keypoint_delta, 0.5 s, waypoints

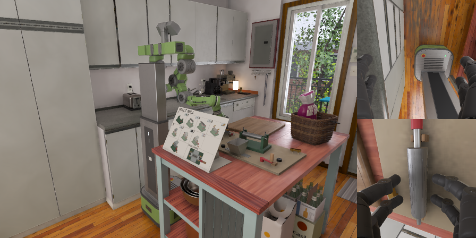R 321 511 1503, 30 92 25, -72 39 -57, 46, tips 19 -31 146, 18 31 146, -18 30 147, -18 -30 146. L 46 426 2191, 0 100 0, 64 0 -77, 126, tips 18 74 147, 18 -74 147, -18 -74 147, -18 74 147. Base. Camera 566, -1 27 96, 100 2 0

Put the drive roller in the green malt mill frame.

R499508500501501500501501500t500500500i500500500m500500499r500500500 L500500500 B500500500
